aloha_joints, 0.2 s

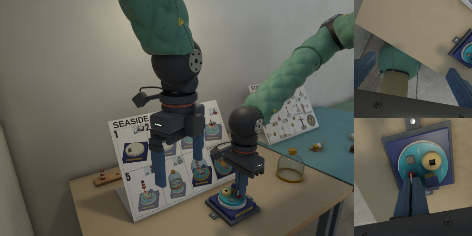R joints 90 63 -125 135 -117 66 9, 478 -282 71, 0 0 -100, 94 -35 0, 1. L joints 135 1 -140 128 -65 31 -89, 512 -48 249, 0 0 -100, 0 -100 0, 110. Torso joints 820. Camera 254 270 490, 60 -73 -32, -78 -63 -4
[2.355, 0.014, -2.445, 2.239, -1.134, 0.536, -1.545, 1.00, 1.570, 1.104, -2.176, 2.364, -2.042, 1.158, 0.149, 0.01, 0.820]

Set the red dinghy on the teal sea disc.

[2.355, 0.014, -2.445, 2.240, -1.134, 0.536, -1.544, 1.00, 1.561, 1.100, -2.177, 2.359, -2.049, 1.154, 0.152, 0.00, 0.820]
